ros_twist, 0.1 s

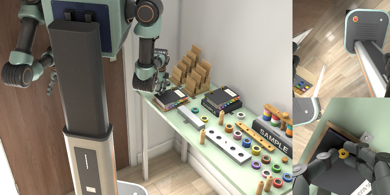R 383 -219 60, 4 -1 -100, 99 -15 4, 6, tips 0 -12 145, 12 12 146, -12 11 146. L 139 242 139, -1 1 -100, -2 -100 -1, 126, tips 0 75 145, 12 -74 147, -12 -74 147. Base. Camera -1226 -571 1206, 78 21 -58, 25 -97 -2

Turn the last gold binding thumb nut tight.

right_twist: {linear: {x: 0.006, y: 0.004, z: 0.000}, angular: {x: -0.04, y: -0.02, z: -1.99}}
right_gripper: {position: 0.000}
right_thumb: {thumb_x: 0.000, thumb_y: 0.000, thumb_z: 0.000}
right_index: {index_x: 0.000, index_y: 0.000, index_z: 0.000}
right_middle: {middle_x: 0.000, middle_y: 0.000, middle_z: 0.000}
left_twist: {linear: {x: 0.000, y: 0.000, z: 0.000}, angular: {x: 0.00, y: 0.00, z: 0.00}}
left_gripper: {position: 0.126}
left_thumb: {thumb_x: 0.000, thumb_y: 0.000, thumb_z: 0.000}
left_index: {index_x: 0.000, index_y: 0.000, index_z: 0.000}
left_middle: {middle_x: 0.000, middle_y: 0.000, middle_z: 0.000}
cmd_vel: {linear: {x: 0.000, y: 0.000}, angular: {z: 0.00}}
